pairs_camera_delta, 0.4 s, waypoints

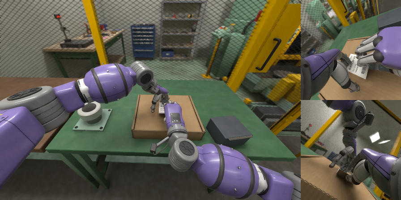R 75 52 509, 0 1 100, 0 -100 1, 16, tips 15 30 124, 21 61 125, 4 61 125, -14 58 120. L 45 33 559, -4 81 58, -73 37 -57, 72, tips 15 -3 125, 21 -91 126, 4 -89 125, -12 -90 122. Base. Head 0 39. Camera 461, 0 -78 -63

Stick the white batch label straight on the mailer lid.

R: position x=+1 y=+8 z=-9 grip=+3 thumb thumb_x=+0 thumb_y=-3 thumb_z=+0 index index_x=+0 index_y=+1 index_z=+0 middle middle_x=+0 middle_y=+1 middle_z=+0 ring ring_x=+1 ring_y=+3 ring_z=+1 | L: position x=-1 y=+6 z=+4 rotation rx=-1.0 ry=-0.4 rz=+0.6 grip=+3 thumb thumb_x=+0 thumb_y=+0 thumb_z=+0 index index_x=+0 index_y=+1 index_z=+0 middle middle_x=+0 middle_y=-7 middle_z=+1 ring ring_x=+0 ring_y=+0 ring_z=+0 | base forward=+0 left=+0 turn_left=+0.0
